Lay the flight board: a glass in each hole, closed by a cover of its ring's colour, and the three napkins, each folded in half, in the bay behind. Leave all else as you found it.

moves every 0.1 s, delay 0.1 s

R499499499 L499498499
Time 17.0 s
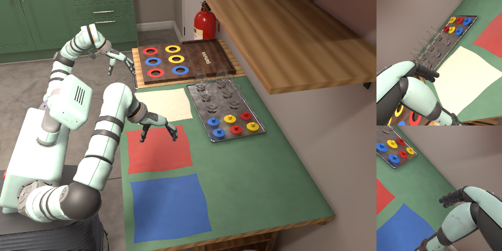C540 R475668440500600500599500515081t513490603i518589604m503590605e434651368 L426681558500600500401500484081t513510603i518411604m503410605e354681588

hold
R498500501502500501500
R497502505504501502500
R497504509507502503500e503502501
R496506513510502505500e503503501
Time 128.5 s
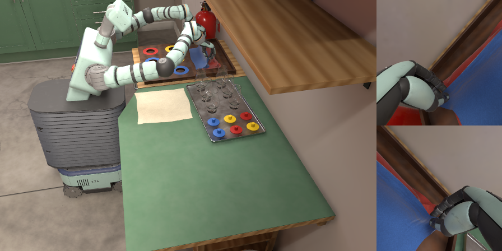C540 R528715650500600500599500516000t513537603i519547605m504546604e470689581 L519715701500600500401500484000t514464602i518452605m503452605e438692741

R508509501 L508509500
R507508500 L507508501
R504505500 L504504500
L501500500
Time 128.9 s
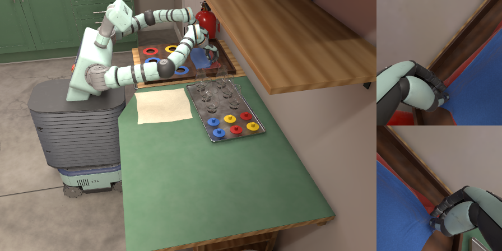C540 R532719650500600500599500516000t513537603i519547605m504546604e471691583 L522719702500600500401500484000t514464602i518452605m503452605e440694740

hold
hold
hold
R500499499 L500499499
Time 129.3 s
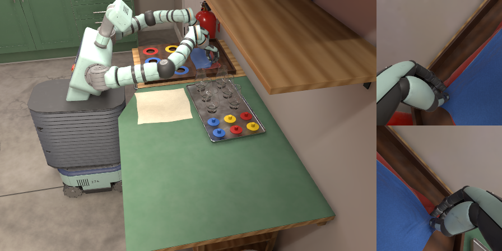C540 R532720650500600500599500516000t513537603i519547605m504546604e471691583 L523719702500600500401500484000t514464602i518452605m503452605e440694740

Rt501506498i498493498m500499500 Lt500494498i499506498m500502499
R500499500t500497500i499500499m500503501 L500499500t499503501i500501500m500499500
R501499500t500492501i499503500m500504501 L500499500t499509502i500497500m500496500
R501499499t500487502i500508500m500508501 L501499500t499513502i500493501m500493501
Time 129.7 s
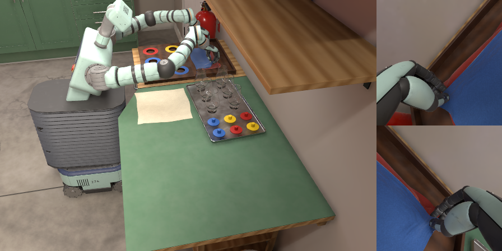C540 R533720651500600500599500516001t513534603i518548605m504548605e471691584 L523720702500600500401500484002t513466603i518452605m503451605e440695739

R500499499t500491502i500505501m500504501 L501499499t499508501i500496500m500497500
R501499500t500491501i500507501m500506501 L501499499t500508500i500494500m500494500
R502499500t500497500i500502500m500502500 L502498500t500502500i500498500m500498500
R502498500t500495500i500505500m500506500 L502498500t500505500i500494500m500494500
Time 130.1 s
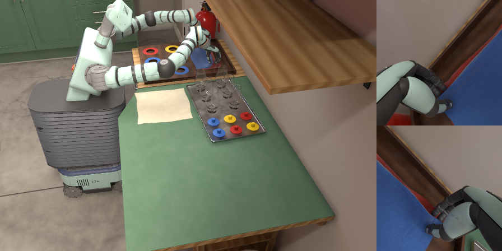C540 R534720651500600500599500516019t513523605i518555606m504555606e471692585 L525720702500600500401500484019t513477604i518445605m503445605e441695739

R502498500t500499500i500501500m500501500 L502498500t500503500i500497500m500497500
R502498500t500495500i500505500m500505500 L503498500t500505500i500495500m500495500
R502498499t500498500i500502500m500501500 L503498500t500503500i500498500m500498500
R502498499t500494500i500506500m500506500 L502498499t500505500i500495500m500495500
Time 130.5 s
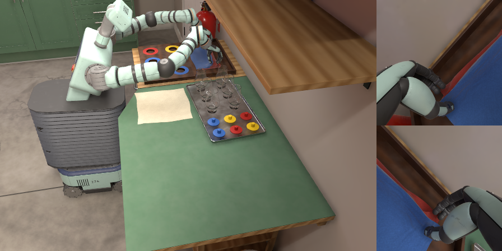C540 R535720651500600500599500516027t513520605i518559606m504559605e471692586 L526720702500600500401500484028t512481604i518440605m503440605e442695737

R502497500t500499500i500501500m500501500 L502497500t500503500i500498500m500498500
R500491499501500499500t500495500i500504500m500505500 L501490500500500499500t500504500i500496500m500496500
R498484499501500498500t500498500i500501500m500501500 L499483499500500498500
R498480499500500498500t500496500i500504500m500504500 L498480499501500497500t500503500i500497500m500497500
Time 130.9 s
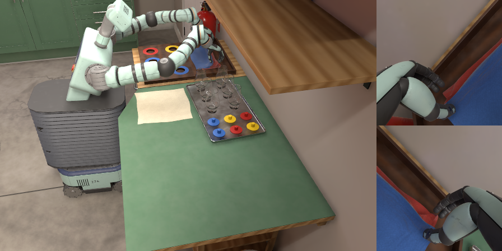C540 R536717651501600501599499516034t513516605i518563606m503563606e470690587 L527717702501600500401501484036t512485604i518436605m503436605e442693737

R497479499500500498500t500499500i500501500m500501500 L497479499i500498500
R491480498t500497500i500503500m500503500 L491479498500500499500t500503500i500498500m500498500
R486481497500500499500t500498500 L486481497i500498500m500498500
R484480496t500496500i500503500m500503500 L484480497t500503500i500498500
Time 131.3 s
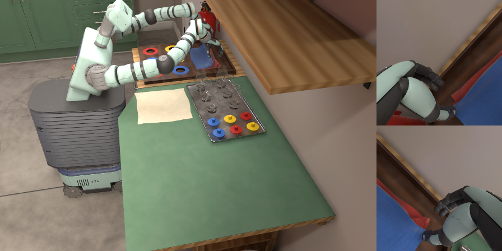C540 R533709651504600500599496516039t512514605i518565606m503565606e470686585 L524709702503600501401503484041t512487604i518434605m503434605e441690738

R484481497 L484481497
R489488498t500498500 L489488498
Lm501499500
R499499499
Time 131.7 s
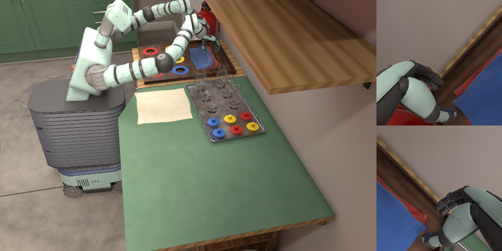C540 R529704650504600500599496516044t512511605i518567606m503567606e469684583 L520704701503600501401504484044t512489604i518433605m503433605e439687739

hold
R497498497i500501500m500501500 L497498498i500499500m500499500
R487497491 L487497490
R477497484500500501500t500499500i500501500 L478497482t501501500i500499500
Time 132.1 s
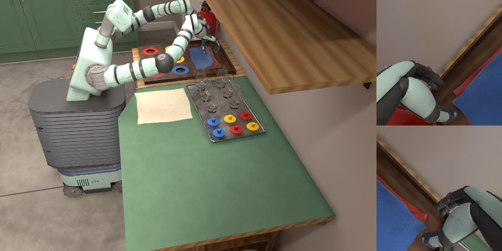C540 R527704649504600500599496516044t512511605i518568606m503568606e469684581 L518704700503600500401503484045t512489604i518432605m504432605e438687740

R472496481 L474496479500500501500i500499500
R472497480t500499500i500501500m500501500 L473496478i500499500m500499500
R472498480 L473497479
R472497481500500502500t500499500i500502500m500502500 L473497479500500501500t500501500i500499500m500499500
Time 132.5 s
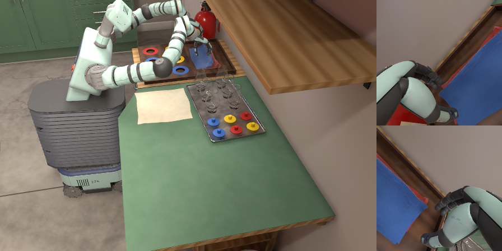C540 R515703640504600501599496516046t512510605i518568606m503569606e468682568 L507703691503600501401503484046t513490604i518431605m504431605e436684741

R472497481 L473497479i500499500m500499500
R473498481499500502500t500498500 L474497479500500502500t500502500i500498500m500499500
R477501480 L478501479
R482504479i500501500m500501500 L483505480m500499500
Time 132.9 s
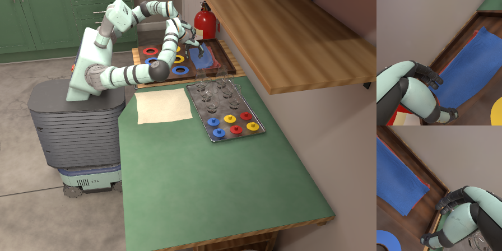C540 R504703632502600500599498516049t512509605i518570606m503570606e465679557 L496703682501600501401502484049t513491604i518430605m504430605e436680740

R484507479500500501500 L485506481m500499500
R484507479t501499500i500501500m500501500 L485506480t500501500i500499500m500498500
R484506479 L484506480
R484505480t500498500i500501500m500501500 L484506481t500502500i500499500
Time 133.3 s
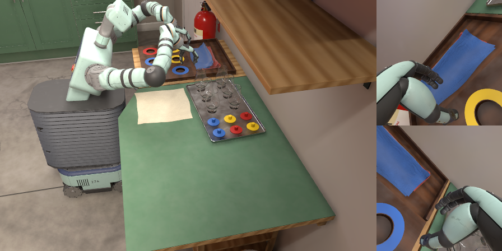C540 R497707623502600500599498516050t513508605i518571606m503571605e461680547 L489707673501600501401501484051t513492604i518429605m504429605e437678737

R484506480 L484506481t500501500
R484506480i500502500m500502500 L484506481t500501500i500499500m500499500
R485506480t500499500 L484506480t500501500i500499500
R486506481m500501500 L486505482
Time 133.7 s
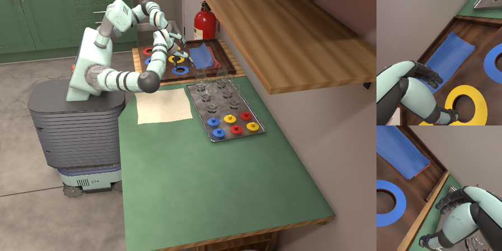C540 R491710614502600501599498516053t513506605i518572606m503573605e455681537 L482710665501600501401501484053t513493604i518428605m504428605e440675733

R491503488 L491503489
L496500497
R499498501
hold
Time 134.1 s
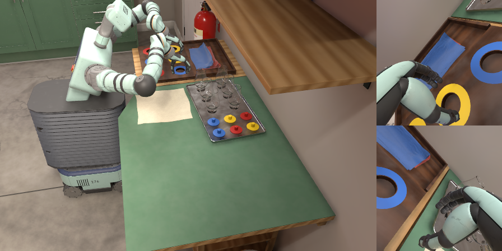C540 R489712611501600500599499516054t513506605i518573606m503573605e453681534 L480711662501600501401501484053t513494604i518428605m504428605e440674731

hold
hold
B499497500
B496490500
B492479500
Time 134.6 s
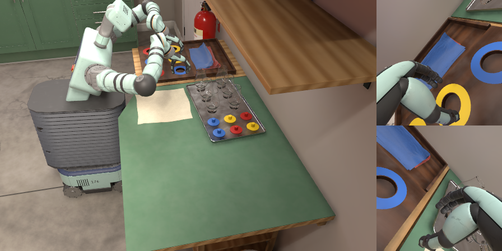C540 R489711611501600500599499516054t513506605i518573606m503573605e452681532 L480712661501600500401501484053t513494604i518428605m504428605e440674729

B487468500
B484458500
B481451500
R499499499 B479445500
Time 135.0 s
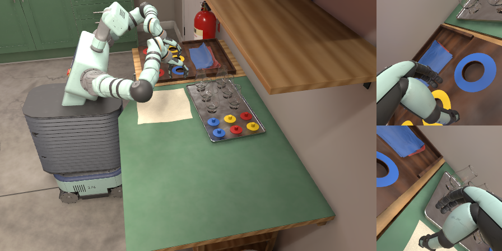C540 R484711594501600500599499516054t513506605i518573606m503573605e448681514 L476711645501600500401501484053t513494604i518428605m504428605e436674710

B477442500
B477441501
B478442500
B479445500
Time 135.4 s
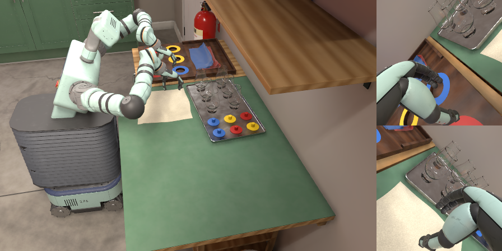C540 R478711567501600500599499516054t513506605i518573606m503573605e442681487 L470711618501600501401501484053t513494604i518428605m504428605e429674684

B481451500
B484458500
B487467500
B491478500
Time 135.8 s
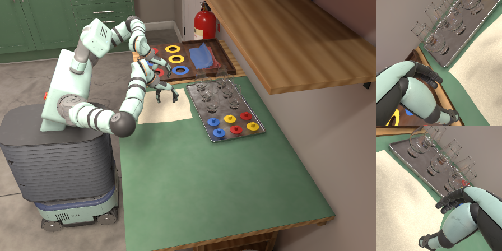C540 R473711545501600501599499516054t513506605i518573606m503573605e438681468 L465711596501600501401501484053t513494604i518428605m504428605e424674664

B496489500
hold
hold
hold
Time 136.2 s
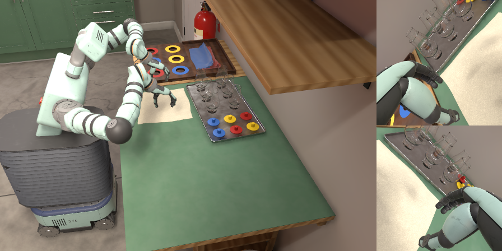C540 R472712541501600500599499516054t513506605i518573606m503573605e437681465 L464712592501600501401501484053t513494604i518428605m504428605e424674661

hold
hold
hold
hold
